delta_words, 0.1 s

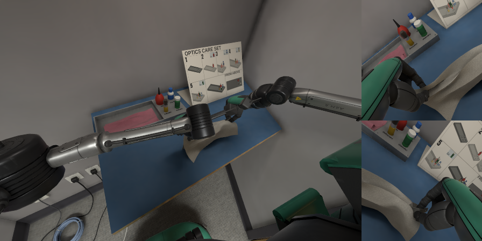R 222 388 397, 1 100 -1, -46 1 89, 0, tips 15 39 124, 16 54 125, 7 45 63, -10 43 56, -22 42 51. L 44 397 305, 12 99 3, 41 -2 -91, 0, tips 16 -40 123, 17 -54 123, 6 -45 63, -10 -43 56, -22 -42 51. Base. Head -23 40. Camera 494, 3 71 70, 100 -4 0

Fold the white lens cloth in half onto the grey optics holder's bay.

R left 42 up 11 near 13 ccw 2 tipright 1 open 1t501513495i502486494m500500500r500500500l500500500 L left 42 up 9 near 15 tipleft 1t501491497i501507497m500500500r500500500l500500500 B500500500 E501500
